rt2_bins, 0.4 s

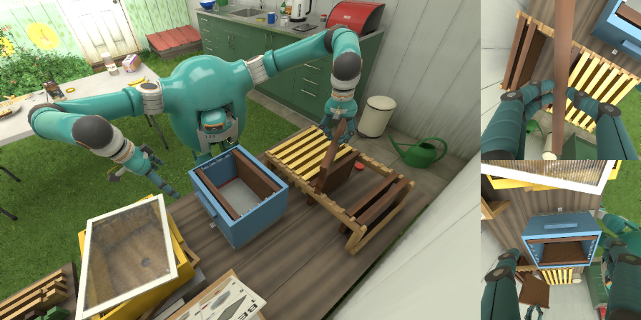R 451 -249 1060, -9 36 -93, -97 -22 1, 126, tips 0 -75 146, 12 74 146, -12 74 146. L 512 316 1049, 9 5 -99, -79 -60 -11, 16, tips 0 15 144, 12 -17 146, -12 -17 146. Base. Camera 933 -159 1528, -68 21 -70, 37 93 -8

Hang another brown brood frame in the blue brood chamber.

0 128 128 128 128 128 128 0 128 128 128 128 128 128 128 128 128 114 95 132 127 129 170 253 128 128 128 128 128 128 128 128 128 128 128 128
